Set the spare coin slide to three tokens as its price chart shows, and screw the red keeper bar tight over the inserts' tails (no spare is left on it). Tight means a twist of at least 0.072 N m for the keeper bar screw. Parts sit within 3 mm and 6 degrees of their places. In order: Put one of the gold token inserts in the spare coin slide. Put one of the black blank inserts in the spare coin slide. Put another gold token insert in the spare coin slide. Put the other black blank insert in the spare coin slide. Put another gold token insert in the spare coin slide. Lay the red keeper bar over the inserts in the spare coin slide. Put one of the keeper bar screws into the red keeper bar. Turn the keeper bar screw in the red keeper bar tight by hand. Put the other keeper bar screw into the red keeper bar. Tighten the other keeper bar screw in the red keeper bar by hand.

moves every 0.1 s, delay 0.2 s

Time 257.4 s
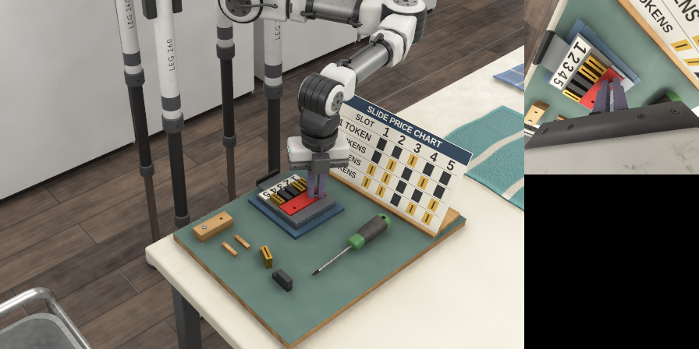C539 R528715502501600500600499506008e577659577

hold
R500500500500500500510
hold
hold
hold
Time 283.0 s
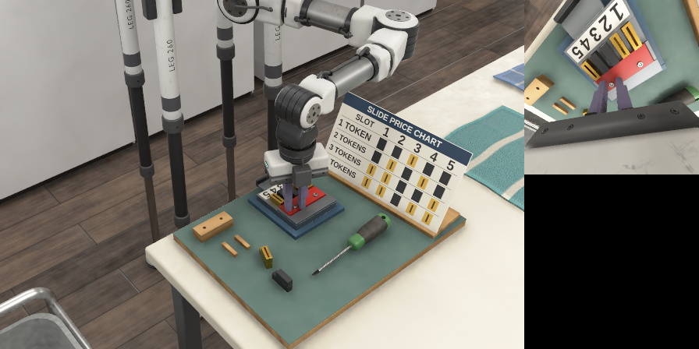C539 R517715493500600501593499536017e571661565

R500501500500439499500
R500500500500439499500e500500500
R499500500500440499500
R500500500500440499500e500500500
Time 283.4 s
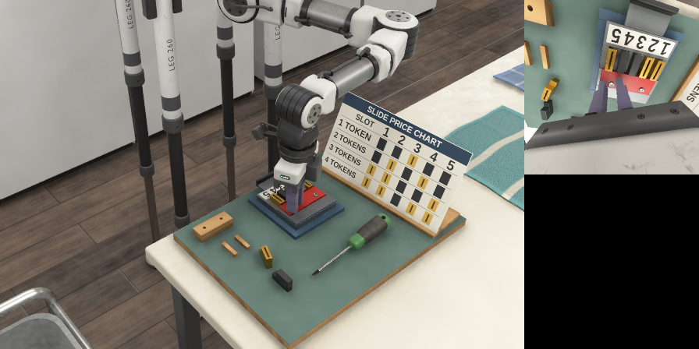C539 R518715493500600501530499595017e571661565

R500500500499439499500
R501500500499439499500e501498501
R500500500500439500500
R500500500500439500500e500501500
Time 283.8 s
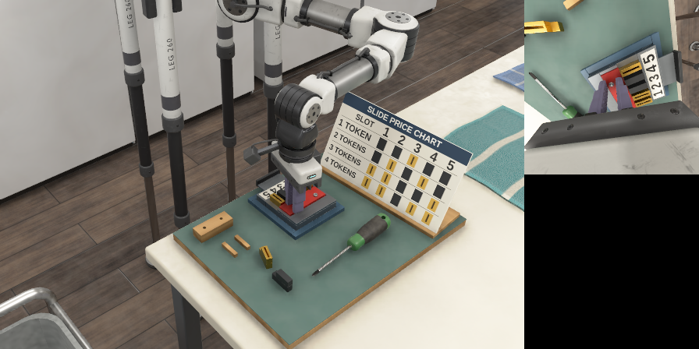C539 R517715493501600501445500584017e571662565

R500500500500439500500
R500500500500439500500e500499500
R500500500500439500500
R500500500500440499500
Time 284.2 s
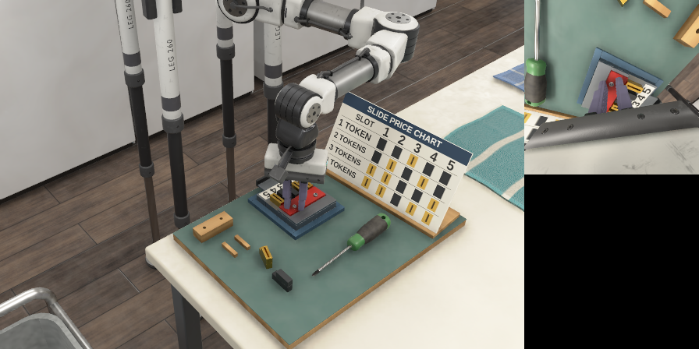C539 R517715493500600501400500510017e571662565

R500500500500440499500e500501500
R500500500500439499500
R500500500500439500500e500499500
R500500500500439500500
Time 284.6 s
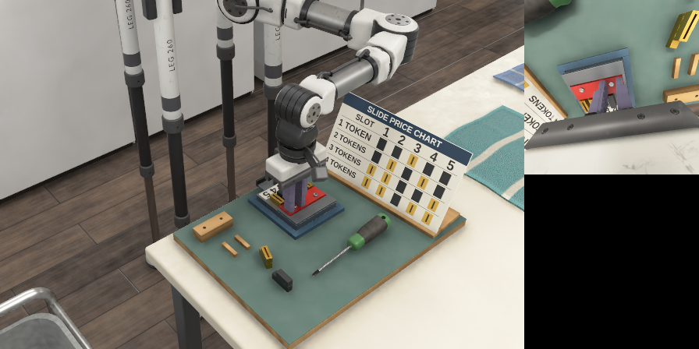C539 R517715493500600501430501429017e571663565

R500500500500439499500
R500500500500453499484e500501500
R500500500500476500500
hold
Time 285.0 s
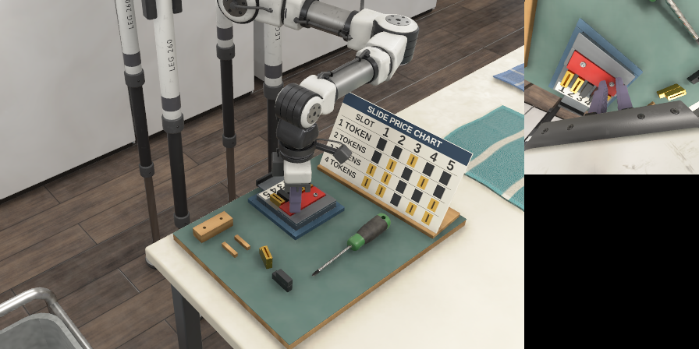C539 R517715493500600501512501401017e571664565

hold
hold
hold
R500500500500513500500
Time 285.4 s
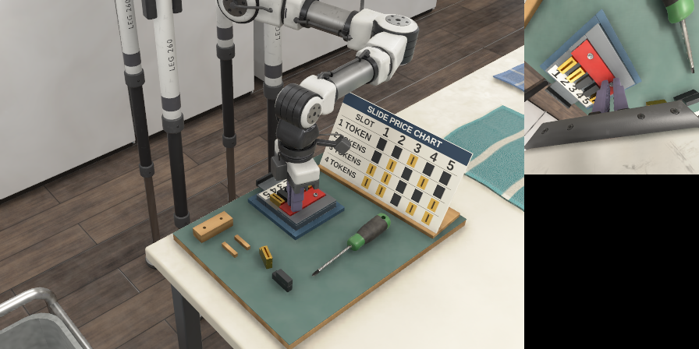C539 R517714493500600501532501405008e571663565

R500500500500537500500
R500500500500554501500e500498500
R500500500500559501500
R500500500500559501500e501496501
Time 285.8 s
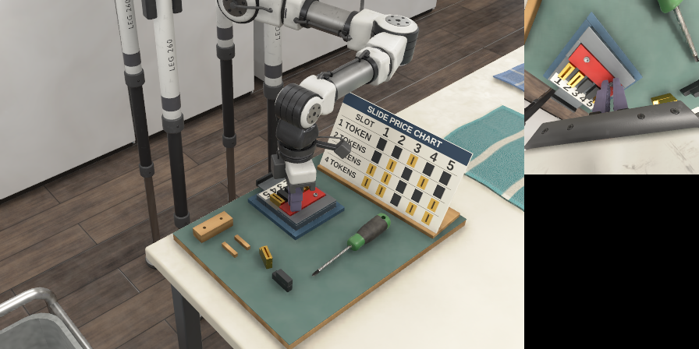C539 R517715493500600501509501400008e571664565

R500500500500559500500
R500500500500560500500
R500500500500560500500e500498500
R500500500500559501500
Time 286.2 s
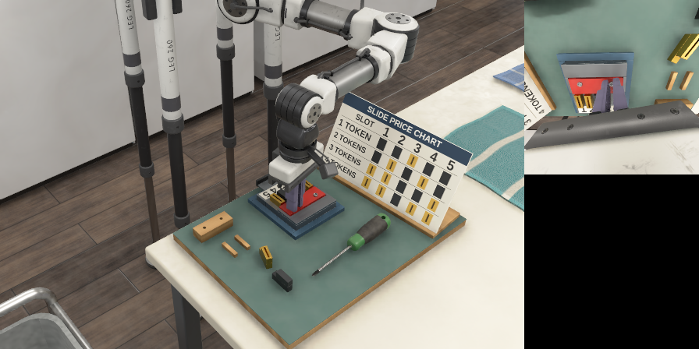C539 R517715493500600501430501429008e571662565

R500500500500559501500e500497500
R500500500500560500500
R500500500500560500500
R500500500500560500500e500499500
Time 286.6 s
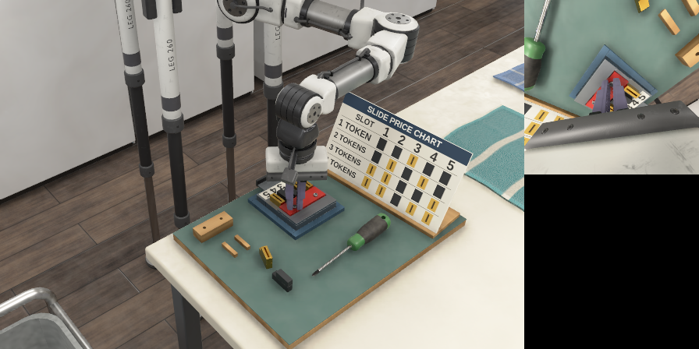C539 R517715493500600501400500508008e571662565

R500500500500560501500
R500500500500560501500e500498500
R500500500500559500500
R500500500500559500500e500498500
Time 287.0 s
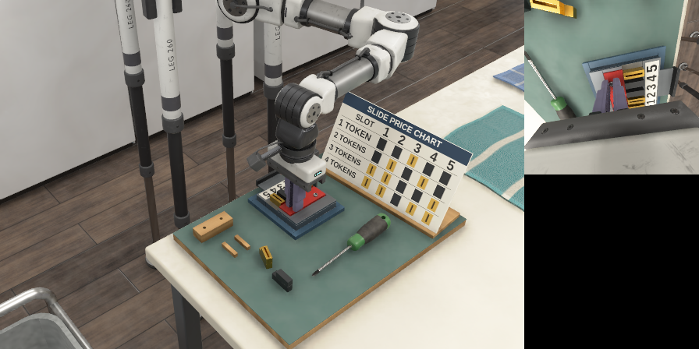C539 R517715493500600500443500582008e571662565

R500500500500560500500
R500500500500560500500e501497501
R500500500500560500500
R500500500501559501500e500500500
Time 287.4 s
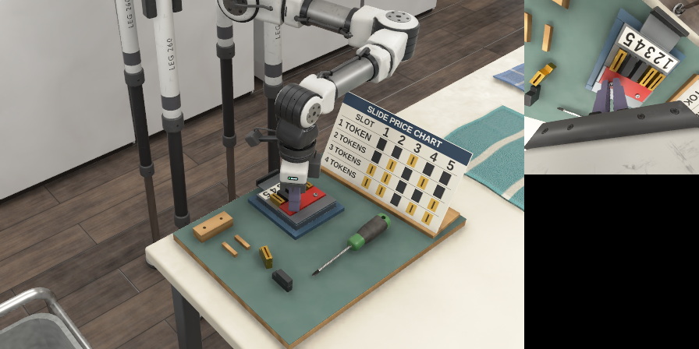C539 R517715493500600500526500597008e571661565

R500500500501559501500
R500500500500560500500e500499500
R500500500500560500500
R500500500500550501500e500498500
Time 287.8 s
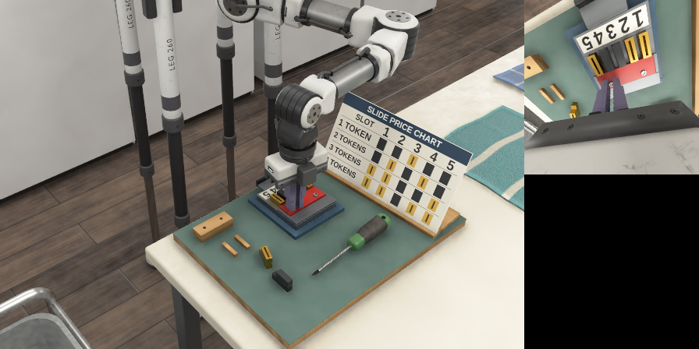C539 R517715493500600501591500542008e571661565

R500500500500532501500
R500500500500515500500
R500500500500505500500
hold
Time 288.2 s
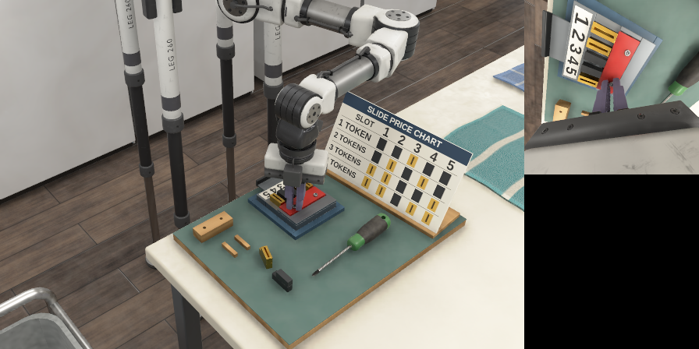C539 R517715493500600501596500474008e571661565

hold
R500500500500500500510
R500500500500500500509
hold
hold
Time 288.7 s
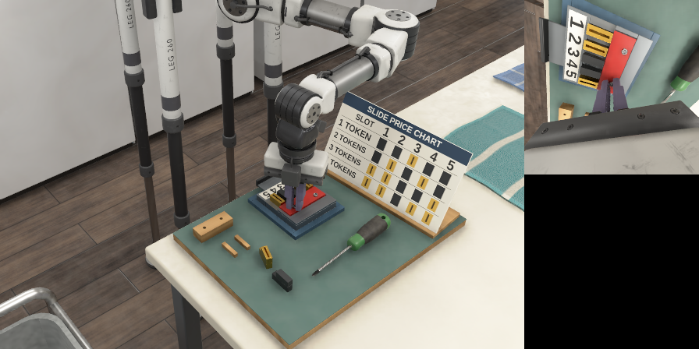C539 R517715493500600501595500469008e571661565

R500500500500496500500
R500500500500475500500
R500500500500453500500e500500500
R500500500500442500500
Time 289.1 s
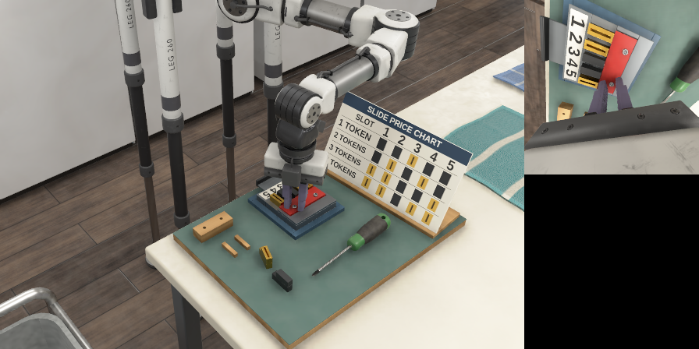C539 R517715493500600501597500475017e571661565

R500500500500440499500e501498501
R500500500500439499500
R500500500500439499500e500500500
R500500500500439500500
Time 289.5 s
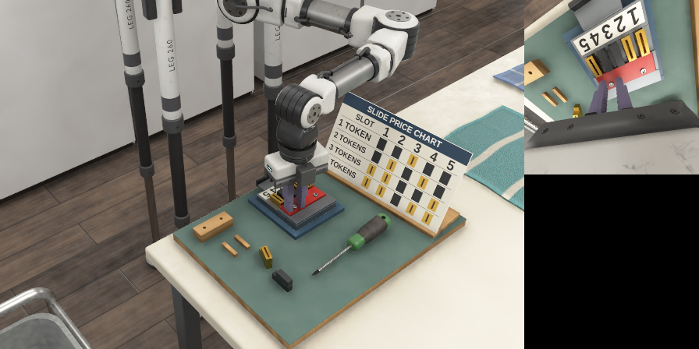C539 R517715493500600501583499555017e571661565

R500500500500439500500e500499500
R500500500500439499500
R500500500500439499500e500500500
R499500500500440499500
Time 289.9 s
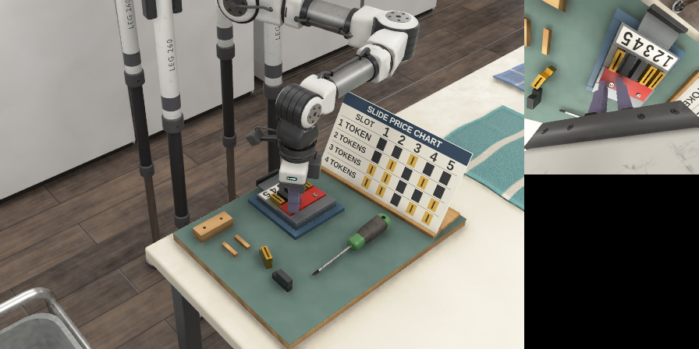C539 R517715493500600501509499600017e571661565

R500500500500440499500e500501500
R500500500500439500500e500500500
R501500500500439500500
R500500500500439499500e500501500
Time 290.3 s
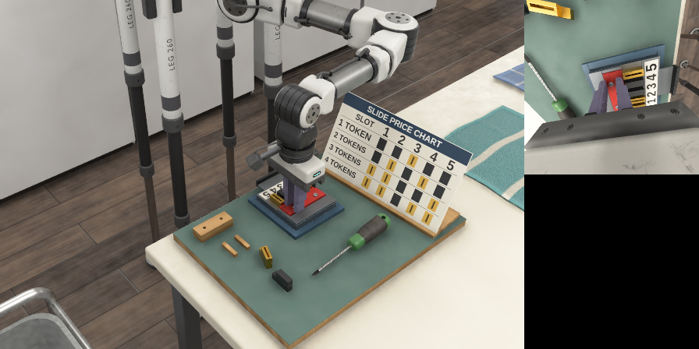C539 R517715493500600501428500570017e571662565

R500500500500439499500
R500500500500439499500e500501500
R500501500500439500500e500500500
R500500500500440500500
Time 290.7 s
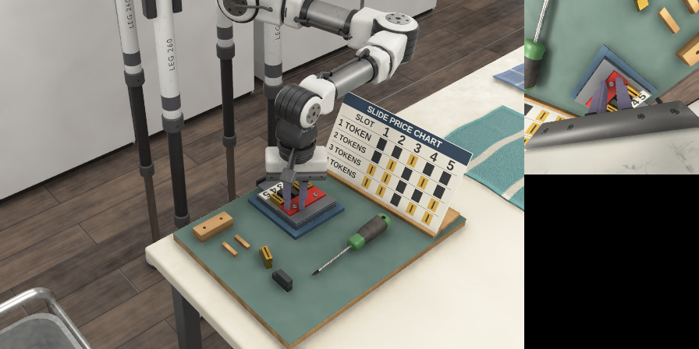C539 R517715493500600501401500488017e571662565

R500500500500440499500e500501500
R500500500500439499500
R500500500500439499500e500501500
R500500500499439500500
